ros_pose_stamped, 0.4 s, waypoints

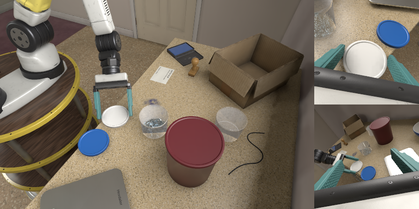R 503 -206 277, 49 78 -38, 77 -59 -22, 110. L 515 111 17, 49 -59 -65, -77 -64 0, 100. Camera 904 -178 576, -38 55 -74, 83 56 -2
right_pose: {position: {x: 0.5031, y: -0.2055, z: 0.2773}, orientation: {x: -0.770, y: -0.311, z: -0.451, w: 0.328}}
right_gripper: {position: 0.1100}
left_pose: {position: {x: 0.5147, y: 0.1114, z: 0.0167}, orientation: {x: 0.821, y: -0.386, z: 0.382, w: 0.177}}
left_gripper: {position: 0.1000}

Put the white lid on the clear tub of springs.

right_pose: {position: {x: 0.5030, y: -0.2056, z: 0.2774}, orientation: {x: -0.770, y: -0.311, z: -0.451, w: 0.327}}
left_pose: {position: {x: 0.5377, y: 0.1212, z: 0.0863}, orientation: {x: 0.828, y: -0.321, z: 0.429, w: 0.162}}
left_gripper: {position: 0.0970}
